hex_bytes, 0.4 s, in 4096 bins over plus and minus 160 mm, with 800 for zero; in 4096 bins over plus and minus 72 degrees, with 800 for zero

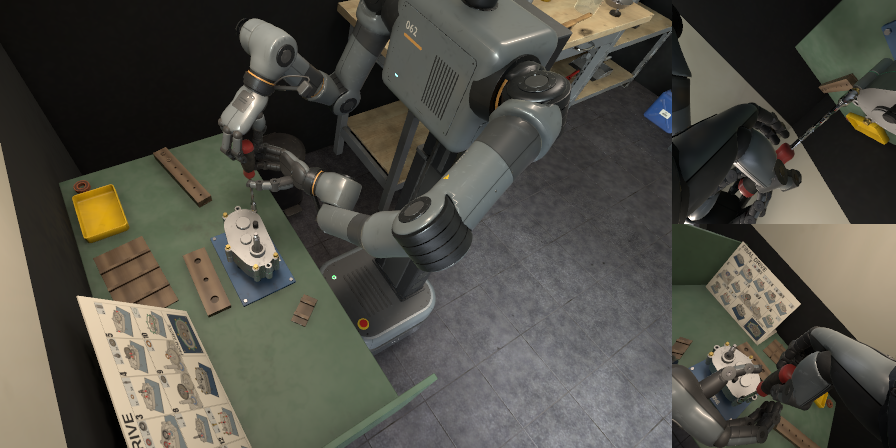R -128 652 632, 0 100 -1, -65 -1 -76, 23, tips 17 26 123, 25 65 124, 6 66 124, -14 43 56. L -122 722 631, -98 1 -17, 17 -14 -98, 52, tips 17 -12 123, 27 -81 125, 6 -81 124, -16 -81 121. Base. Camera 1807, 8 82 57, 99 -10 0

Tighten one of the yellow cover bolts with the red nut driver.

7FD7FC7FF7FE7FE80AEA3800800800800800800800800800800800800800800800800800800744800800800800800800800800800800800800800800800
